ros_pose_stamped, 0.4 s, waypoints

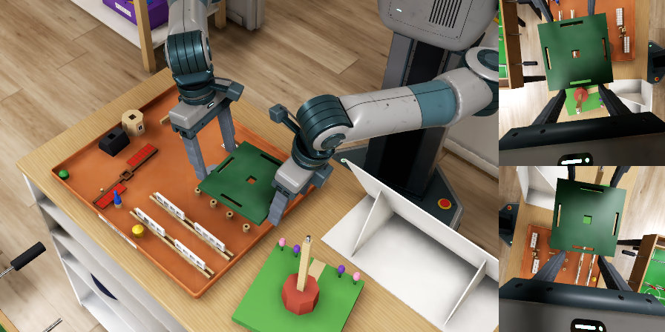R 759 -206 1102, 2 20 -98, 99 -11 -1, 81. L 778 -31 1103, -3 -20 -98, -99 11 0, 80. Base. Camera 1419 256 2042, -56 -32 -77, -51 86 1
right_pose: {position: {x: 0.7588, y: -0.2060, z: 1.1021}, orientation: {x: -0.743, y: -0.662, z: -0.072, w: 0.068}}
right_gripper: {position: 0.0805}
left_pose: {position: {x: 0.7781, y: -0.0307, z: 1.1028}, orientation: {x: 0.662, y: -0.743, z: 0.065, w: 0.076}}
left_gripper: {position: 0.0804}
base: {forward: 0.0000, left: 0.0000, turn_left: 0.000}

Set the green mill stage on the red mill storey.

right_pose: {position: {x: 0.7588, y: -0.2026, z: 1.1029}, orientation: {x: -0.740, y: -0.664, z: -0.076, w: 0.072}}
left_pose: {position: {x: 0.7776, y: -0.0348, z: 1.1034}, orientation: {x: 0.662, y: -0.742, z: 0.069, w: 0.080}}
base: {forward: 0.0095, left: 0.0108, turn_left: 0.045}
